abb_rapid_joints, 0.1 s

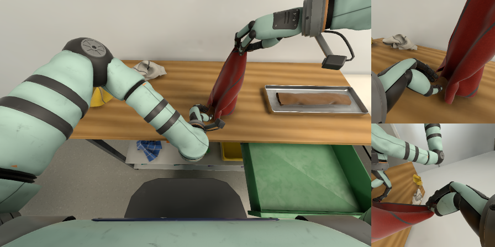R joints 74 86 -48 125 -78 46 127, 443 -139 1133, 44 25 -86, 0 96 27, 0, tips 11 39 102, 19 40 103, 3 45 105. L joints 96 15 -110 116 161 113 -23, 415 -84 898, 45 -65 -62, -82 -57 0, 18, tips 13 -24 104, 18 -55 105, 4 -54 105. Torso joints 249. Base. Head 0 55. Camera 125 -2 1356, 47 0 -88, 0 -100 0
T_ROB_R: MoveAbsJ [73.7,85.9,-47.9,124.8,-77.6,45.8,126.6], vmax, fine, tool0;
T_ROB_R: g_MoveTo 0.0;
T_ROB_R: Set_thumb [11.0,39.1,101.5];
T_ROB_R: Set_index [18.7,39.6,103.4];
T_ROB_R: Set_middle [3.4,45.1,105.2];
T_ROB_L: MoveAbsJ [96.2,15.1,-109.8,115.7,160.7,113.0,-23.3], vmax, fine, tool0;
T_ROB_L: g_MoveTo 17.6;
T_ROB_L: Set_thumb [12.9,-24.4,104.3];
T_ROB_L: Set_index [17.7,-54.7,105.4];
T_ROB_L: Set_middle [3.5,-54.5,105.2];
Set_torso [248.9];
Set_base [0.0,0.0,0.0];
Set_head [-0.1,54.9];

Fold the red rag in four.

T_ROB_R: MoveAbsJ [73.6,85.9,-47.9,124.8,-77.6,45.8,126.6], vmax, fine, tool0;
T_ROB_R: Set_thumb [15.0,51.9,95.5];
T_ROB_R: Set_index [16.8,32.1,99.6];
T_ROB_R: Set_middle [3.9,37.9,101.7];
T_ROB_L: MoveAbsJ [95.4,15.5,-107.6,115.2,160.5,113.1,-25.8], vmax, fine, tool0;
T_ROB_L: g_MoveTo 18.3;
T_ROB_L: Set_thumb [13.0,-23.7,104.4];
T_ROB_L: Set_index [17.7,-55.0,105.4];
T_ROB_L: Set_middle [3.6,-54.3,105.6];
